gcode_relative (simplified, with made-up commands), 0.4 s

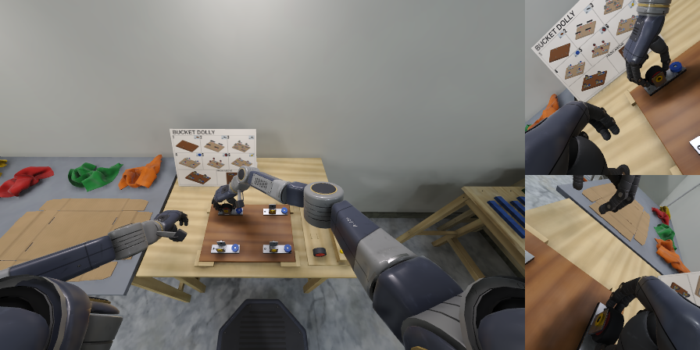R 524 167 62, 0 0 -100, 1 100 0, 47, tips 14 15 125, 24 77 125, 7 77 125, -10 43 56, -22 42 51. L 381 302 137, 0 -1 -100, -100 0 0, 42, tips 15 -18 124, 24 -75 125, 6 -76 125, -10 -40 66, -21 -40 59. Base. Head 0 49. Camera 112 3 757, 66 0 -75, 0 -100 0

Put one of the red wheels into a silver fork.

T1 G91 G1 X0.0 Y0.0 Z0.0 A0.0 B0.0 C0.0 S63.3
T1 M100 (thumb) 0.2 -9.4 0.1
T1 M100 (index) 0.2 8.4 0.0
T1 M100 (middle) 0.1 9.4 0.2
T1 M100 (ring) 0.7 -2.3 2.9
T1 M100 (little) -0.7 -0.1 2.2
T2 G91 G1 X0.0 Y0.0 Z0.0 A0.0 B0.0 C0.0 S42.2
